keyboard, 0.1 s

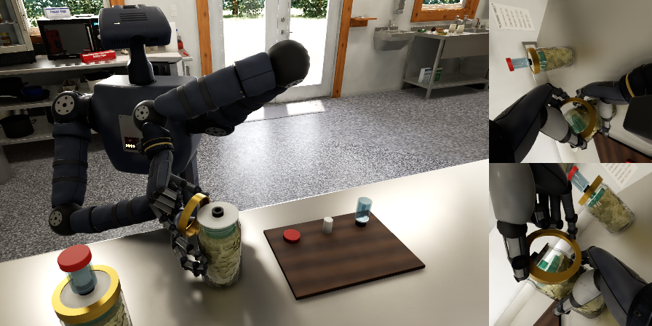R -73 480 521, 93 0 -38, -38 0 -93, 96, tips 15 -12 123, 21 106 124, 4 106 125, -12 107 122, -28 103 103. L -124 411 539, 72 68 -15, 47 -31 83, 63, tips 15 7 124, 15 -97 126, 6 -45 63, -10 -42 57, -22 -41 51. Camera 568, -1 48 88, 100 2 0

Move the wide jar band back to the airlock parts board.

L> a1 r1 x15
